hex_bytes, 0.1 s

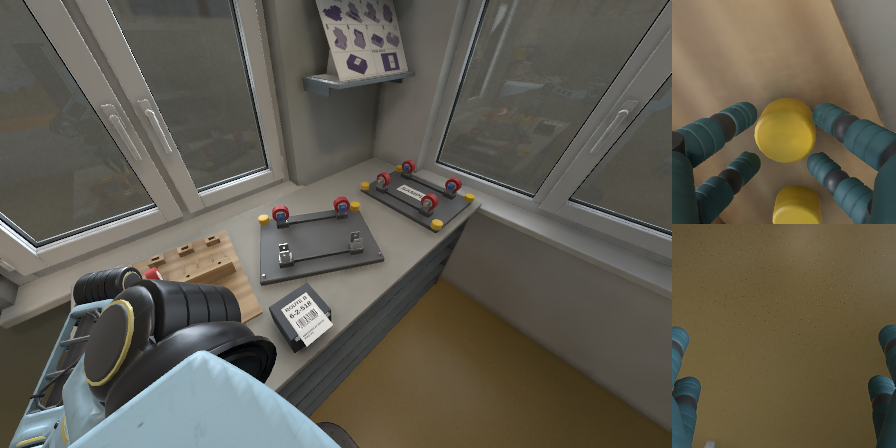R 328 693 -231, 0 100 1, 57 -1 82, 112, tips 19 -66 131, 19 66 131, -19 66 131, -19 -66 131. L -404 567 255, -1 99 12, 7 12 -99, 33, tips 18 25 131, 19 -24 130, -19 -24 130, -19 24 130. Base. Head 44 41. Camera 1266, 0 65 76, 100 0 0

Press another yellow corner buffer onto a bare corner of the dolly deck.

8008008008008008000008008008008008008008008008008008008007FF80080F800800800ABB800800800800800800800800800800800800800800800800800
